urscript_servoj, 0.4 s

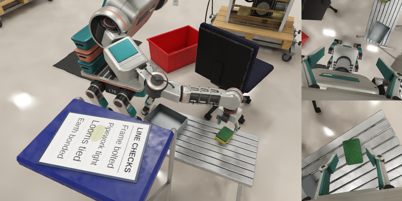R joints 95 27 -68 51 -127 89 102, 805 -269 597, 9 26 -96, 94 -33 0, 84. L joints 155 4 -70 88 -107 142 -138, 417 -22 1113, 0 0 -100, 0 -100 0, 144. Torso joints 108. Camera 756 -1162 1556, -29 66 -69, 92 40 0
servoj([1.6518, 0.4749, -1.1824, 0.8946, -2.2122, 1.5617, 1.7762]) # right
rq_move(106) # right
servoj([2.7047, 0.0756, -1.2133, 1.5340, -1.8757, 2.4867, -2.4153]) # left
rq_move(0) # left
set_torso([0.108])

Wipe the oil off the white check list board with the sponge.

servoj([1.5856, 0.4038, -1.1623, 0.7440, -2.1973, 1.4477, 1.7360]) # right
servoj([2.7055, 0.0755, -1.2132, 1.5338, -1.8756, 2.4872, -2.4155]) # left
